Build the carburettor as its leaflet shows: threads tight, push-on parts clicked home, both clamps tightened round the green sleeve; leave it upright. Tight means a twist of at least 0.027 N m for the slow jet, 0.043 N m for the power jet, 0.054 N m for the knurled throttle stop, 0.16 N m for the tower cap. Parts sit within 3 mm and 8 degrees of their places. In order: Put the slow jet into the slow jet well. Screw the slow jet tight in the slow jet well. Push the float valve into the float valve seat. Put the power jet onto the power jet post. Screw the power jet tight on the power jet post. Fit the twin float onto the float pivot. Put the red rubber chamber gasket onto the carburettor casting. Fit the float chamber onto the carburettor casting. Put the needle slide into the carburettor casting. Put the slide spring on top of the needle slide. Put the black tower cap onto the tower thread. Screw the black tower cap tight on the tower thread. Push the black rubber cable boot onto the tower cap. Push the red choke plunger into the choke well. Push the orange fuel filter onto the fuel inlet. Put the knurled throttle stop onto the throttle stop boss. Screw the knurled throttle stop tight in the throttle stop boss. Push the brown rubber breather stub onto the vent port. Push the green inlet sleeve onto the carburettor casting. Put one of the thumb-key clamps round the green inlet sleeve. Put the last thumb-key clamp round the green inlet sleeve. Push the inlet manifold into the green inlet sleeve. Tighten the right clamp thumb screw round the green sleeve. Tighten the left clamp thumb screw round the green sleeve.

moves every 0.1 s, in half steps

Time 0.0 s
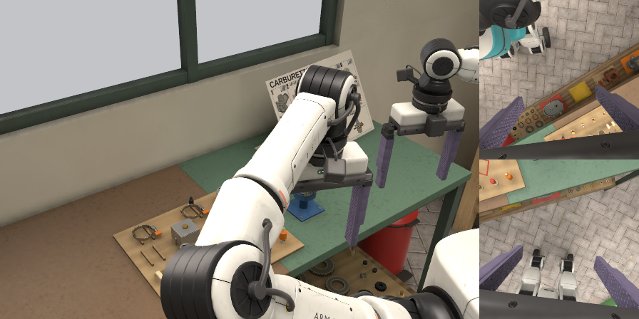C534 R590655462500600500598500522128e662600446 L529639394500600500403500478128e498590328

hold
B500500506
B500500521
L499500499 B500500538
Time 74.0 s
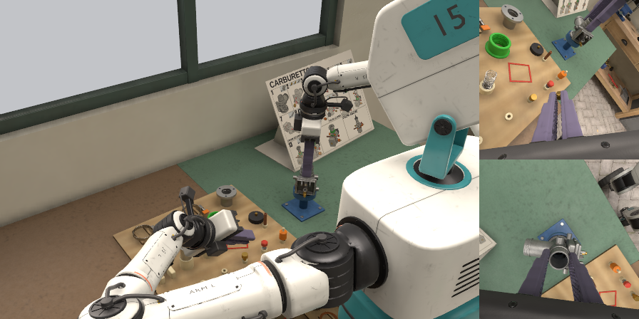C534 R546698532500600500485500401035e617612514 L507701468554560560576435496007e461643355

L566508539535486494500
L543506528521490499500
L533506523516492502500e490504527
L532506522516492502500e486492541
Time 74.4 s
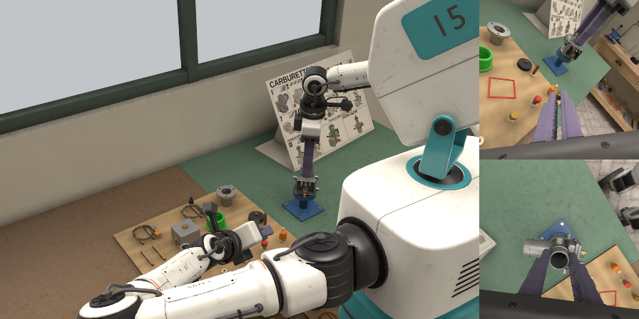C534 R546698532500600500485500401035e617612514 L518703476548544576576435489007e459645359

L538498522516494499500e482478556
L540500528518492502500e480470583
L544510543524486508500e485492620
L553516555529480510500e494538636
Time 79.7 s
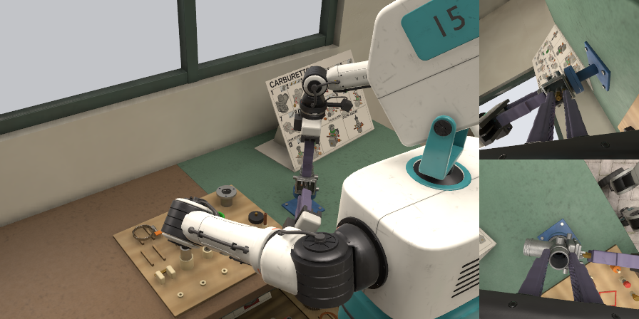C534 R546698532500600500485500401035e617612514 L544705516514499599466594506015e476661433

L500500500496500476500
L501500499492500452500
L501500499489500428500
L500500500486500408500e489530469
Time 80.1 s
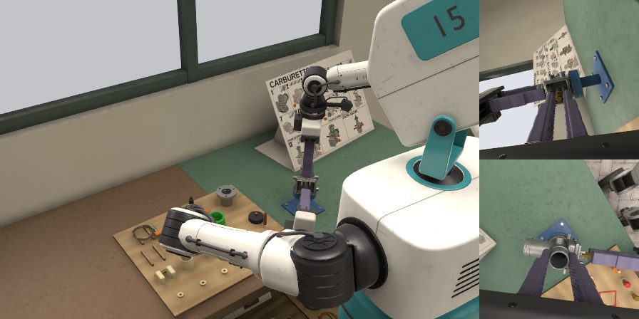C534 R546698532500600500485500401035e617612514 L544705516514500599492600502015e475665429

L500500500486500399500
L499500499486500399500
L499500499486502399500e492532466
L500500500486502399500
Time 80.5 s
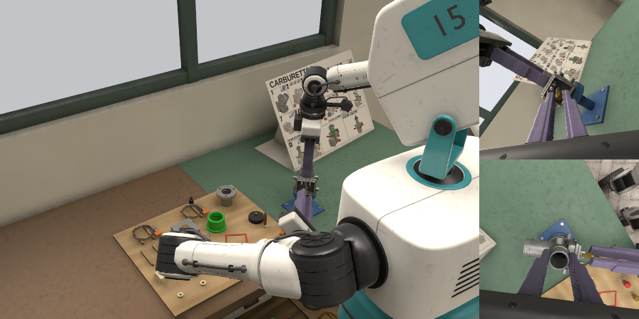C534 R546698532500600500485500401035e617612514 L544705515514499599570571490015e473672421

L500500500486500399500
L500500500485500398500
L500500500484502399500e502526470
L500500500486502399500
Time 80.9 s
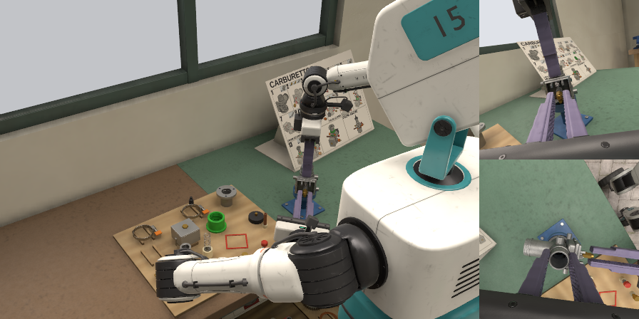C534 R546698532500600500485500401035e617612514 L544705516515500599599500485015e473679414

L500500500486500399500e506528472
L500500500484500399500
L501498499485500398500
L499500499486500399500e510528473
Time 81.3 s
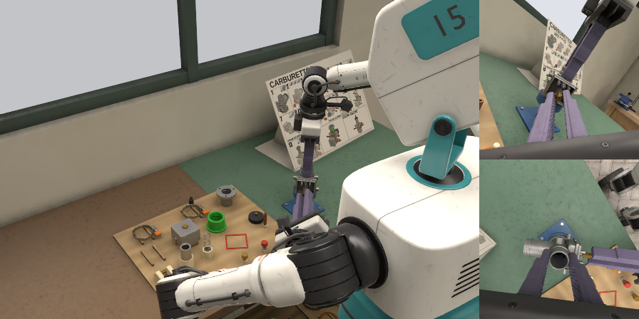C534 R546698532500600500485500401035e617612514 L544705516515500599576436489015e475686407

L500500500485500401500
L500500500484500399500
L500502500485500398500e515528472
L500500500486500399500
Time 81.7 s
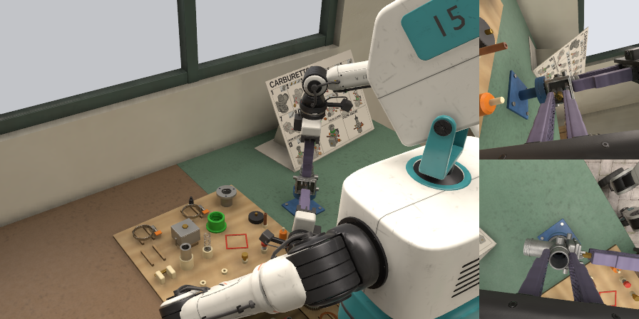C534 R546698532500600500485500401035e617612514 L544705515514500599499400500015e478692401

L500500500486500399500
L500500500486500402500
L500500500487502418500e516518479
L501500499491502439500
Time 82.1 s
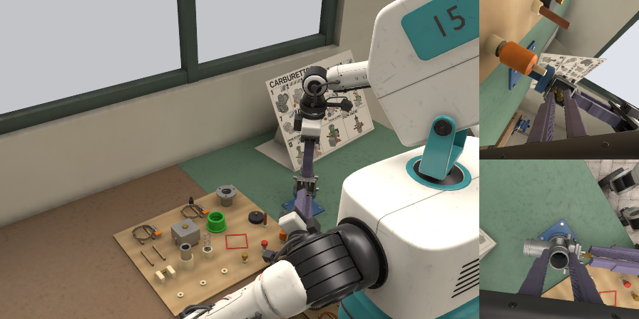C534 R546698532500600500485500401035e617612514 L544705516515499599434425509015e482698395

L500500500495500469500
L500500500
hold
L500500500500500500485
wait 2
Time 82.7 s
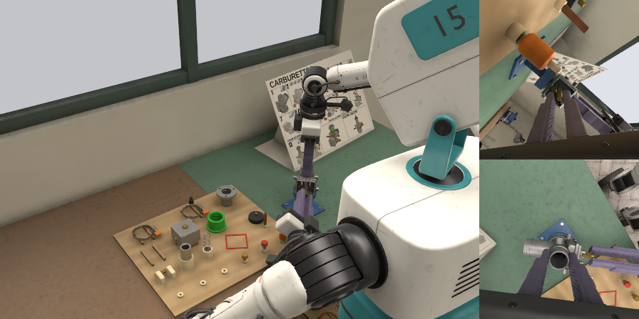C534 R546698532500600500485500401035e617612514 L544705516515499599424436511015e483699394

hold
hold
hold
L501500501501500504500
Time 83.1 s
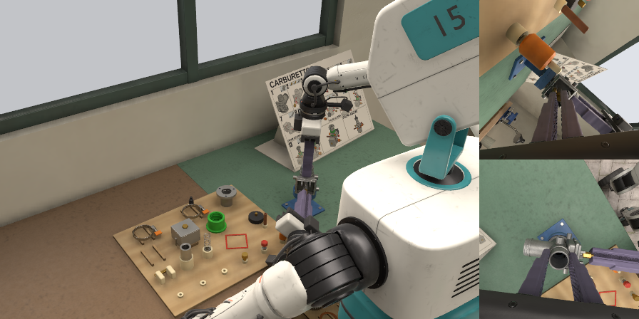C534 R546698532500600500485500401035e617612514 L544705515514499599424435511007e483699394

L501500501504500524500
L501500501508500548500
L501500501511500572500e480476525
L501500501514500592500
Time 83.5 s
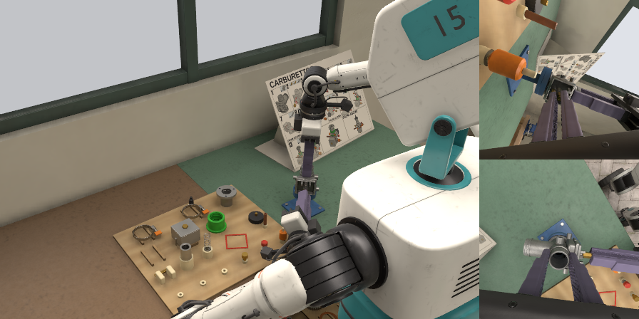C534 R546698531500600500486500401035e617612514 L544705515514499599458409505007e481696397

L501500501514500601500
L501500501515500602500
L501502501515500602500e482470531
L501502501515500602500
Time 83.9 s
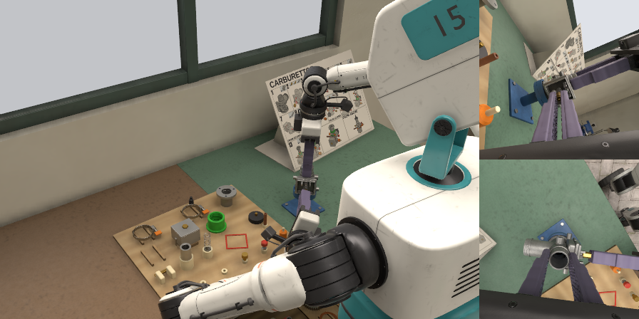C534 R546698531500600500486500401035e617612514 L544705515514499599534406494007e476690403

L501502501515500602500
L501502501515500602500e488470531
L501502501515500602500
L501502501515500602500
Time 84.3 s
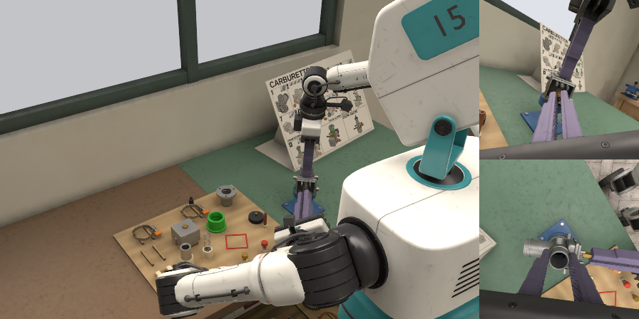C534 R546698531500600500485500401035e617612514 L544705515514499599590459487007e474683410

L500504503514500601500e492468532
L500504503514500601500
L500504503515500602500
L500504503515500602500e499468534
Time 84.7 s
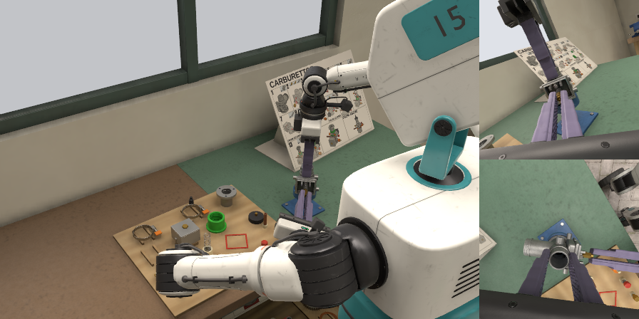C534 R546698531500600500485500401035e617612514 L544705515515499599593535487007e473677416

L500504503514498601500
L499502501514498601500
L497502503514500601500e504462535
L497502503514500601500
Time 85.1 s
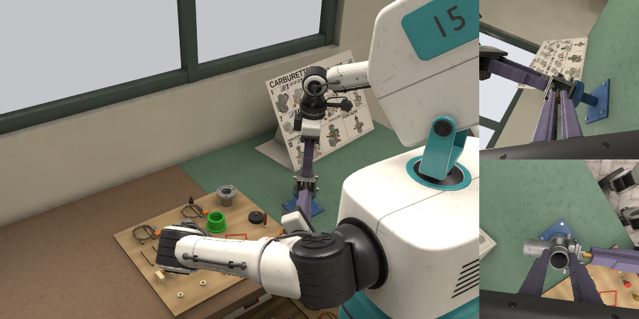C534 R546698532500600500485500401035e617612514 L544705515515499599541591495007e473670424

R500498500500500500500 L497502503515498602500
L497502503515498599500
L499502501513498582500e515470533
L499500501509498561510
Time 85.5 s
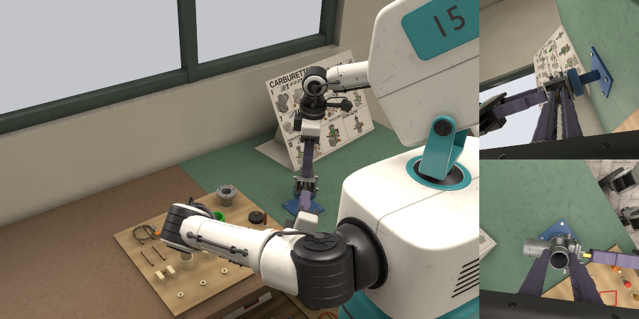C534 R546698531500600500485500401035e617612514 L544705515515499599475597505007e475662431

L499500501504498533508
hold
hold
L499500501500500500500
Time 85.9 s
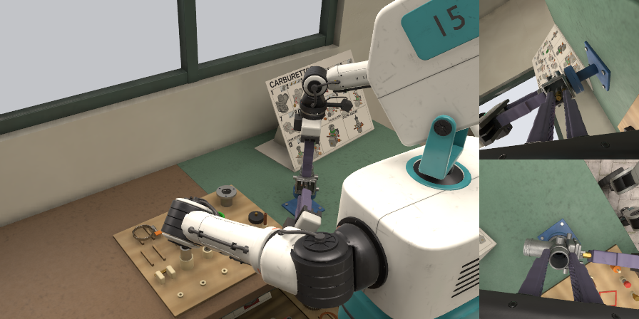C534 R546698532500600500485500401035e617612514 L544705516514499599466594505015e476661433

L501500501
hold
hold
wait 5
L500500500496500476500
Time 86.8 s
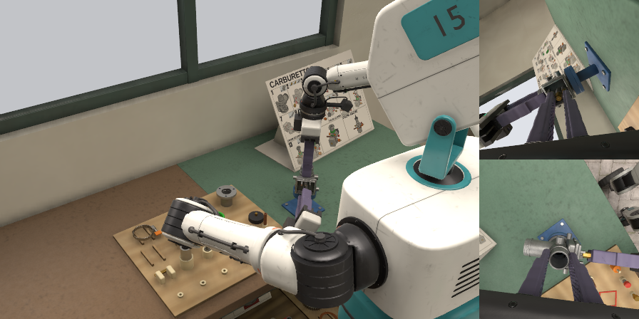C534 R546698532500600500485500401035e617612514 L544705516515499599466594506015e476661433

L500500500493500449500
L499500499489500425500
L500500500486500408500e489532469
L501500499485500401500
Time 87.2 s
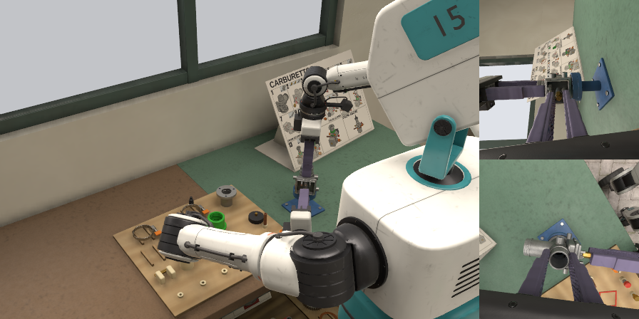C534 R546698532500600500485500401035e617612514 L544705516514500599520598497015e474667427

L500500500486500399500
L499500499486502399500e494530467
L499500499486502399500
L500500500486500399500
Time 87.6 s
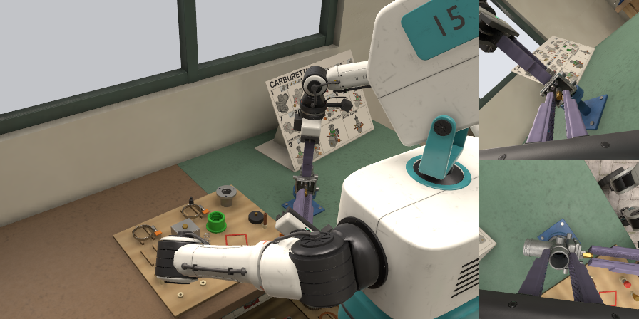C534 R546698532500600500485500401035e617612514 L544705516515500599582556488015e473674419

L500500500485500398500
L500500500485500398500e501526472
L501498499486500399500
L500498500486500399500
